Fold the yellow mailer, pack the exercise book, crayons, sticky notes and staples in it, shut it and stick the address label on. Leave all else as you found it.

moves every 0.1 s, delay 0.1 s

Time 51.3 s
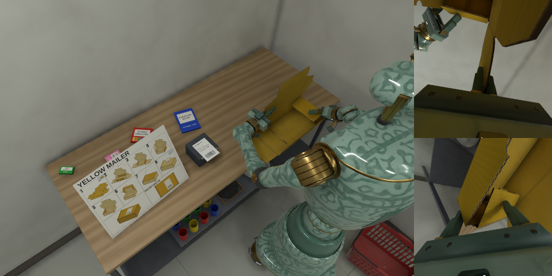C552 R650798518462572558412453501086e739754465 L588775509575482564435500576002e564767406

hold
hold
hold
hold
hold
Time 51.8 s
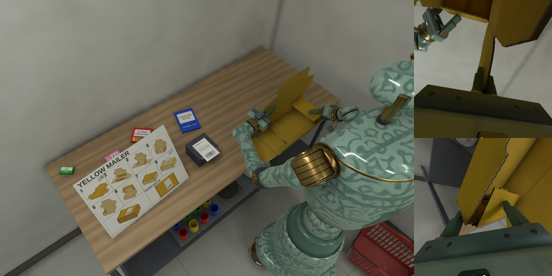C552 R650798518462571559412453500086e739754464 L588775509575482564435500576002e564768406

hold
hold
R502503499492496500500
R503504498485492501500
R504504498483490501500
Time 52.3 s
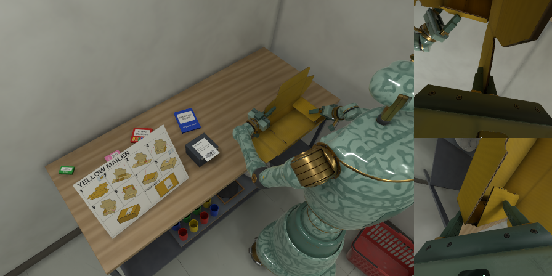C552 R650798518459575552412452500085e740752466 L588775509575482564435500576002e564767406

R505503497483489501500
R504502497483489501500
R504502498483489502500
R503502498484488503500
R503501498485489503496
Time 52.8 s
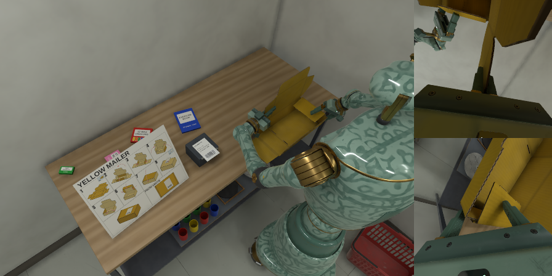C552 R651799516449584517414448498085e744740477 L589775509575482564435500576002e564768406

R501500498488492503500
R500500497491496502500
R500501498495499501500
R500501499498500500497
R500501499500500500509
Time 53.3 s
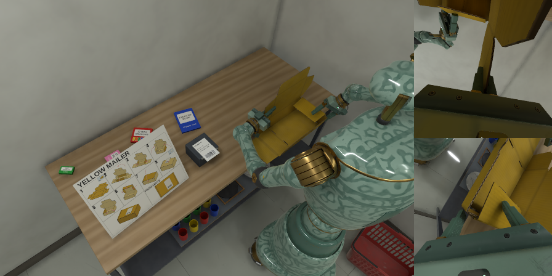C552 R652799515444583498417444499080e743737481 L588775509575482564435500576002e564767406

R500501499500500500497
hold
R499501500500500499495
R498500499500500497500
R497498499500500495496
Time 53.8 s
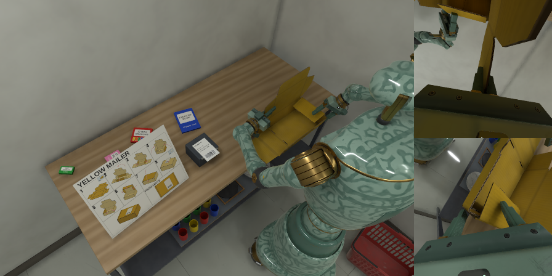C552 R652799515445583499417445499076e743737481 L588775509575482564435500576002e564767406

R497498500500500493500
R497498500500500494500
R498498500500500496500
hold
hold
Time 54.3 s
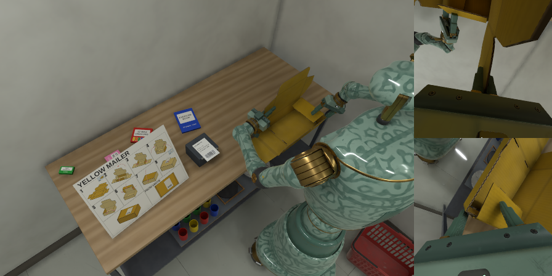C552 R651798515453588499412452499072e740737483 L588775509575482564435500576002e564767406

R499500500500500500497
R499500500500500500496
hold
R499500500500501500505
R500500499500503498500
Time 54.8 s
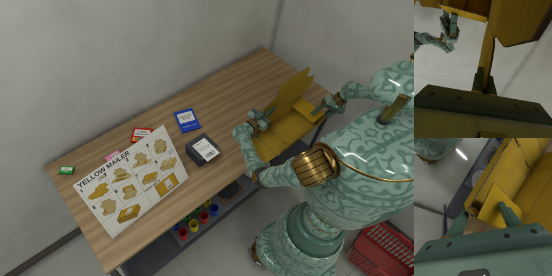C552 R651798515453588499412453498069e740737483 L588775509575482564435500576002e564767406

R502501499500505497500
R502501499500504498500
R501501499500502499500
R500501499499504499500
R498501499499506498500
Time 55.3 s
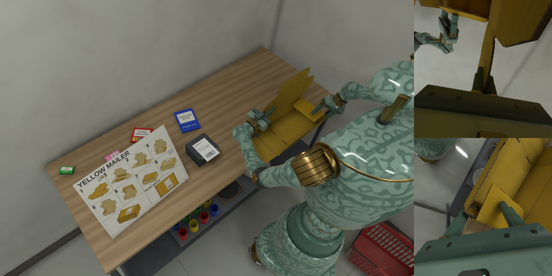C552 R651798515455589502411455504075e740737483 L588775509575482564435500576002e564767406

R497501499499506498500
R496501500499505499500
R497500501500504500497
hold
hold
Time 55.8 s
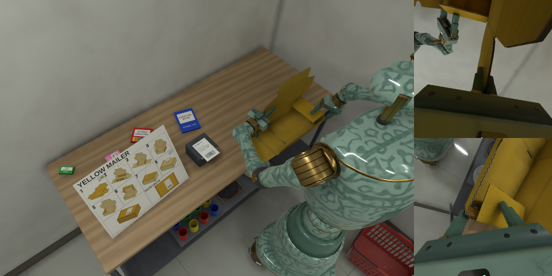C552 R650798515457590505410457511074e739738484 L588775509575482564435499576002e564767406

hold
R498500500
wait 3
R498499500500500504503
R498497500500500507505
R499496500500501507500
R499496500501501505500
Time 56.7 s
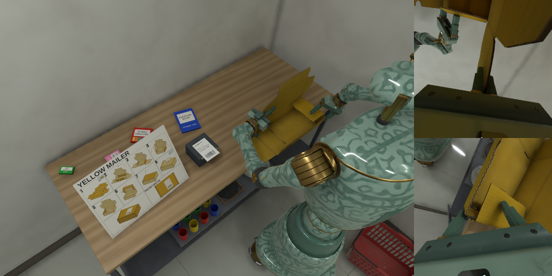C552 R650798515453588505412453510079e741737483 L588775509575482564435499576002e564767406

R498496500501500504500
R497497500
R497499500
R497499500500501501500
R497499500
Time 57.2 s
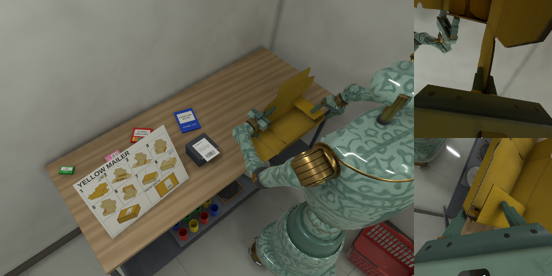C552 R650797515449586506415449510079e742737482 L588775509575482564435499576002e564767406

R497499500
hold
hold
R496499500500499501500
R495498500500498501497
R494498500
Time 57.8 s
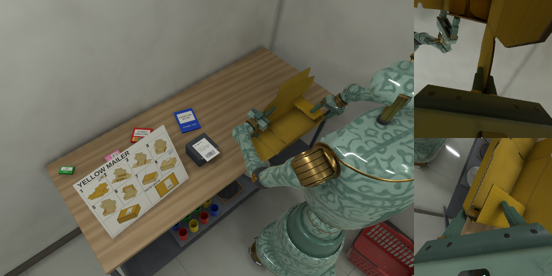C552 R650797515449586506415449511079e742737482 L588775509575482564435499576002e564767406

R494497500500499501500
R494498500
R495498500
hold
hold
R496497499500500507500
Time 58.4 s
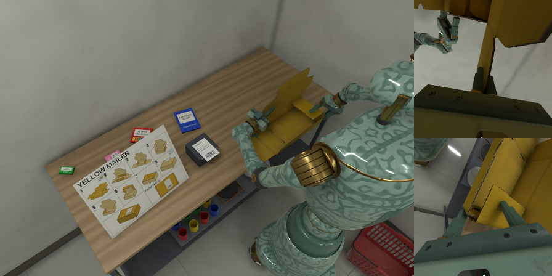C552 R649797516450587505414450509077e741737482 L587775509575482564435499576002e564767406

R497495499500500512500
R498494499501500515500
R499494499502500515500
R499495499502501515500
R499495500501501514500
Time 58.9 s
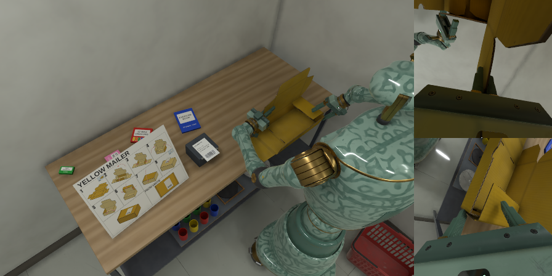C552 R650795515437577506423436508077e746735479 L587775509575482564435499576002e563767406

hold
R496497500500500504500
hold
hold
R497498501500506502500
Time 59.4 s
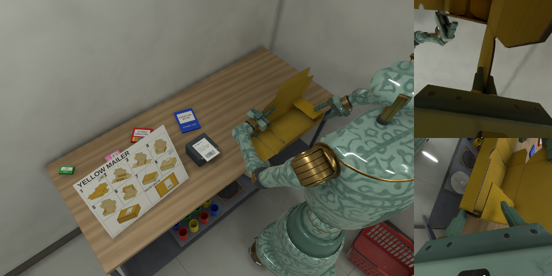C552 R650795516429570507430429508077e749734476 L587775509575482564435499576002e564767406

R497498503500512502500
R498499503500516502500
R498499504500518502500
R498498504500519502500
R499498504501517502500
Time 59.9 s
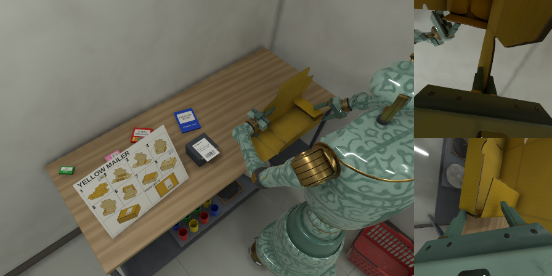C552 R651795517433570524435428524077e750736473 L588775509575482564435499576002e564767406

R500499504501513502500
R500499503501508501500
R500499502500504500500
hold
hold
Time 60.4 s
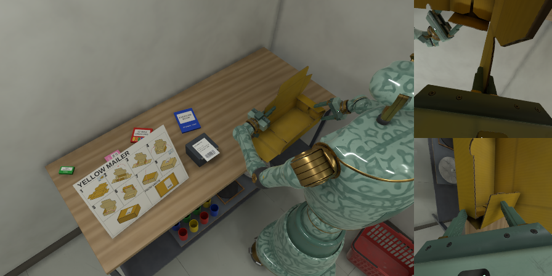C552 R651794519437569536440428535076e749743467 L588775509574482564435500576002e564768406

hold
R498501499499499498497
R497503498497497494500
R496504497495495491490
R496504497494494489494
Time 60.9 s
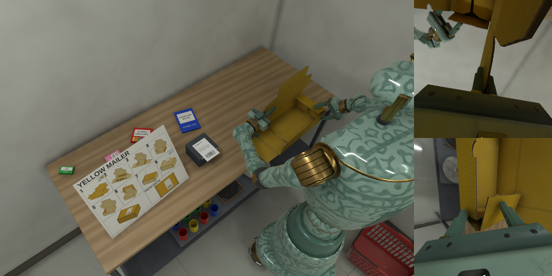C552 R650795518440574532435432535066e748743469 L588775509574482564435499576002e564768406

R497504497494492488497
R497504497495490487500
R497504497495489487500
R498503497495489488500
R498503498496489488504
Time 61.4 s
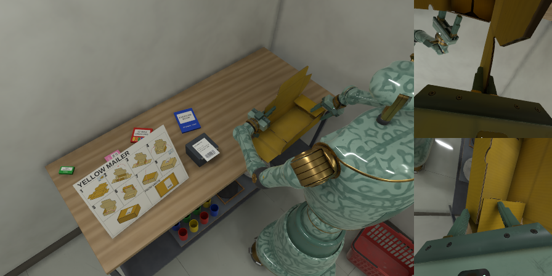C552 R649797517455588516417452529064e740743478 L588775509574482564435500576002e564768406

R498503498496489488500
R498503498497490488500
R498503498498493491500
hold
R500501500500499499500
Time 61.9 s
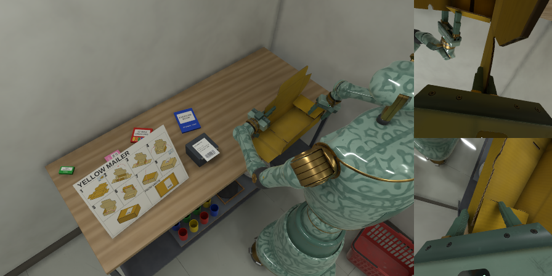C552 R648798516470595505406470517068e731743486 L588775509574482564435500576002e564768406

hold
hold
hold
hold
hold
